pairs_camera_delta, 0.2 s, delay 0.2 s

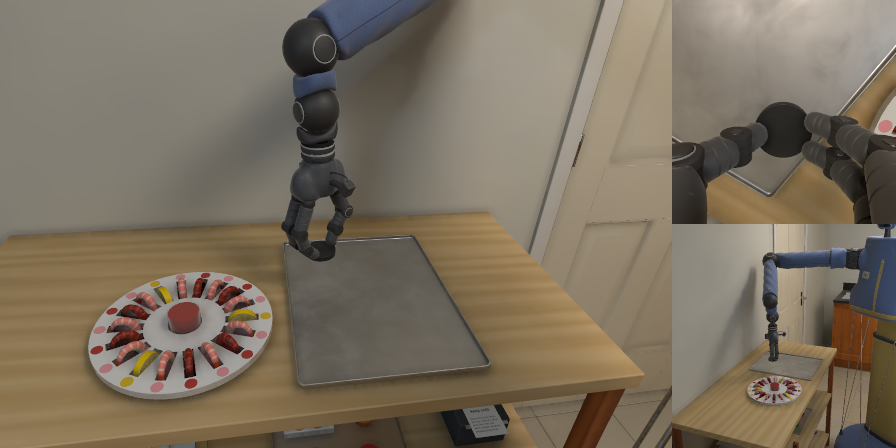R -31 34 886, 1 86 52, -76 34 -55, 34, tips 0 -27 176, 15 29 178, -15 29 178. Base. Camera 567, 3 -87 -49

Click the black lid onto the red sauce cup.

position x=-89 y=+21 z=-58 rotation rx=+1.1 ry=+0.4 rz=-0.9 grip=-15 thumb thumb_x=+0 thumb_y=+7 thumb_z=-2 index index_x=+0 index_y=-5 index_z=-1 middle middle_x=+0 middle_y=-5 middle_z=-1 | base forward=+0 left=+0 turn_left=+0.0
